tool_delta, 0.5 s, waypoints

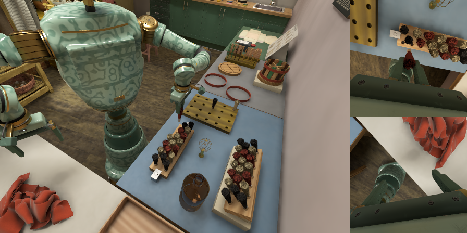R -446 503 315, 0 100 0, -82 0 -58, 110. L 54 514 546, 1 100 1, -48 1 -88, 24. Base. Camera 710, 5 72 69, 100 -6 0

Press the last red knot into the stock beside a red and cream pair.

R500500500500500500500 L502555563499500500476 B500500500
